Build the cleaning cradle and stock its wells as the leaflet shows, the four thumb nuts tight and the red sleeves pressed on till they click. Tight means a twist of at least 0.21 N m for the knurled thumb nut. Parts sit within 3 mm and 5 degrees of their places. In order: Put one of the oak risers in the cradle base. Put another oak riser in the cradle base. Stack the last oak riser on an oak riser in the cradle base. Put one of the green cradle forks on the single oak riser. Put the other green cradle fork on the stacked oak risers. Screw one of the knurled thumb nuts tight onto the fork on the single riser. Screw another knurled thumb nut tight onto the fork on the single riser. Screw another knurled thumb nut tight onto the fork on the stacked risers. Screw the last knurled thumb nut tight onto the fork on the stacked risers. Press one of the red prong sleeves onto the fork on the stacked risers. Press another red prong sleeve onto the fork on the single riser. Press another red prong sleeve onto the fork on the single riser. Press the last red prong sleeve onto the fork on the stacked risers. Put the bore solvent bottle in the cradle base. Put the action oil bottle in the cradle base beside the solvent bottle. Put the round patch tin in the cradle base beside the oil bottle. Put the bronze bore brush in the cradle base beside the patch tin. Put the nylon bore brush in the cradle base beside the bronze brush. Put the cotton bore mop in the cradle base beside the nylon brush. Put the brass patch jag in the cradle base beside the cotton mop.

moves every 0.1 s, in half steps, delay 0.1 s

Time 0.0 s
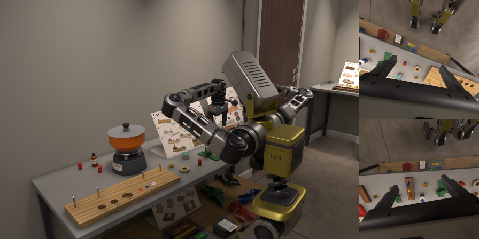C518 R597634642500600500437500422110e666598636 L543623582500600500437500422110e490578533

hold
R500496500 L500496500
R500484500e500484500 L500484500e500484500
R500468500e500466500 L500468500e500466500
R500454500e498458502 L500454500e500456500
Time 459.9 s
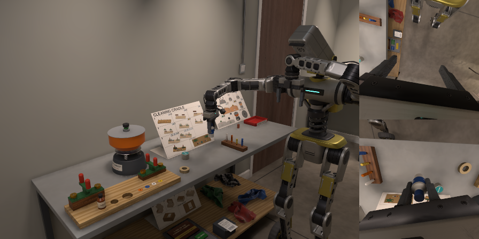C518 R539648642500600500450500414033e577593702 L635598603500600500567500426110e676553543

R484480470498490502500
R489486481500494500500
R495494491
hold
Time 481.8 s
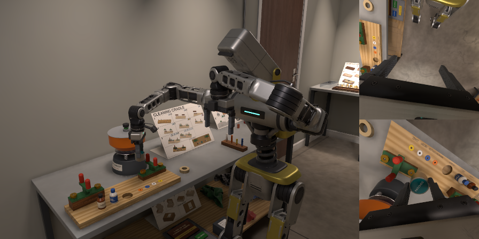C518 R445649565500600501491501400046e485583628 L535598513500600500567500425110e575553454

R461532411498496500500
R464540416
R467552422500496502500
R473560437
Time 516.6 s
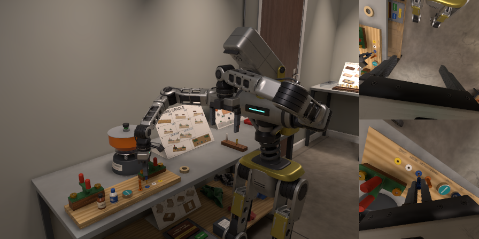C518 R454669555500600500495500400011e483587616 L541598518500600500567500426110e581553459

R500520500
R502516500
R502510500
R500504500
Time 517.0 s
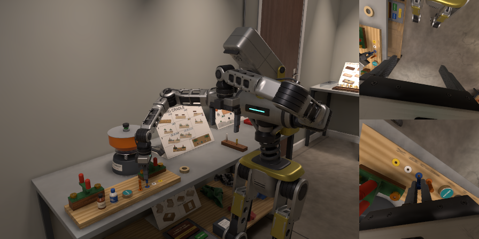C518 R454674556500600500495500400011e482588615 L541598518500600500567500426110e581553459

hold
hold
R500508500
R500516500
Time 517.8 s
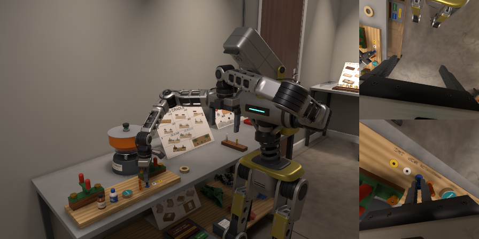C518 R454678556500600500495500400011e482590614 L541598518500600500567500426110e581553459

hold
R500500500500500500513
hold
hold
hold
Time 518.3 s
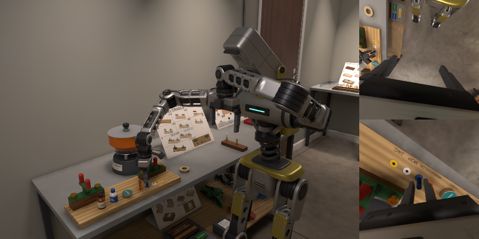C518 R454678556500600500495500400024e482590614 L541598518500600500567500426110e581553459

R500488500
R500468500
R500442502
R501420508500504500500e510470527 Le500500500
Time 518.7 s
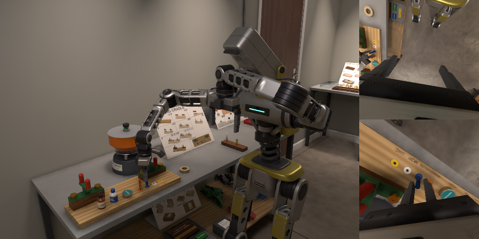C518 R454673556499600500495500400024e483588616 L541598518500600500567500426110e581553459

R507410523500510500511
R515414548500518498500
R520436572500526498500
R524462587502534500500
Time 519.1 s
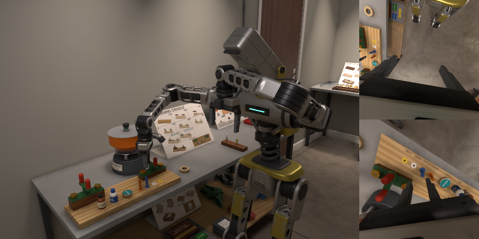C518 R456656561499600499487499401035e486584625 L541598518500600500567500426110e581553459

R525484591502536500500
R524496587500532498500
R521500576500528498500
R517500560502524500500
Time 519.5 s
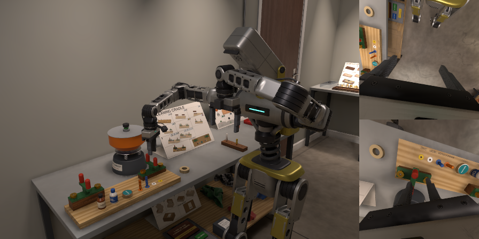C518 R461651580500600499463499407035e498586642 L541598518500600500567500426110e581553459

R512500543502518500500
R508502529500512498500
R504502518500506500500
hold
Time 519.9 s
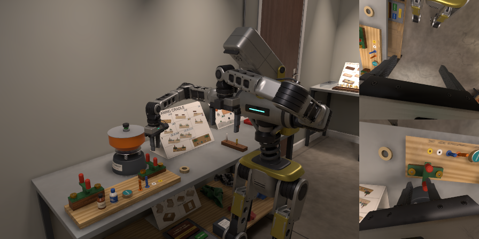C518 R464651590500600499450499413035e506588649 L541598518500600500567500426110e581553459

R500500502
hold
hold
B498500500
B493500500
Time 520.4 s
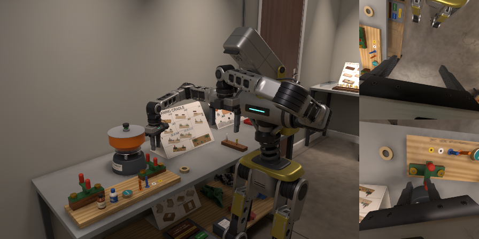C518 R464651592500600499450499414035e507589649 L541598518500600500567500426110e581553459

B485500500
B477500500
B470500500
B464500501
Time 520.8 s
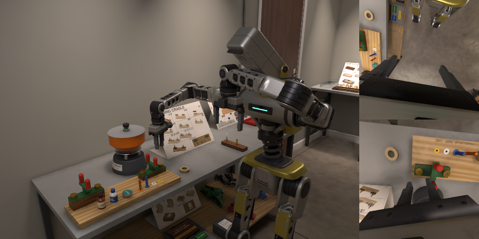C518 R469651597500600500450499414035e511589653 L547598523500600500567500426110e586553463

B457500501
B451500501
B446500500
B441500500
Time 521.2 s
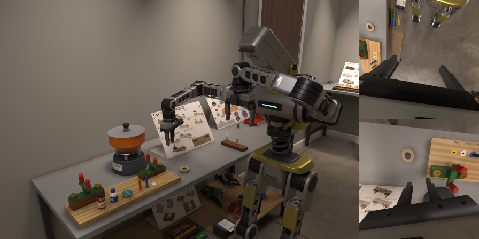C518 R484651609500600500450499413035e525589665 L562598536500600500567500426110e599553475

B437500501
B434500501
B432500501
B430500501
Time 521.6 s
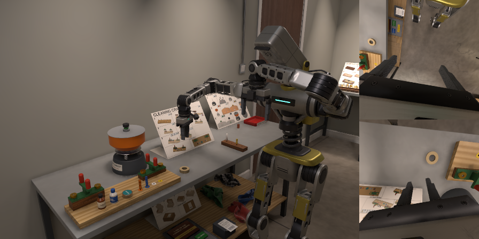C518 R508651630500600499450499413035e550589688 L586598558500600500567500426110e626553498

B429500501
B429500500
B431500500
B433500501
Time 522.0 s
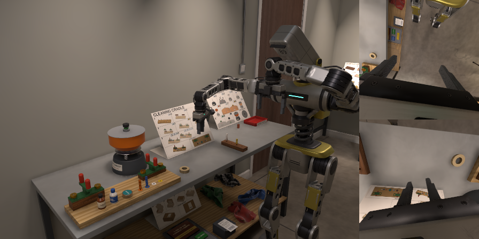C518 R531651651499600499450499413035e573589709 L609598579500600500567500426110e649553519

B435500501
B438500501
B442500501
B447500501
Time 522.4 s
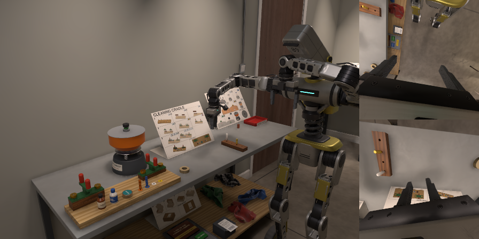C518 R549651667499600499451499413035e589589723 L627598595500600500567500426110e665553533

B453500500
B459500500
B465500500
B472500500
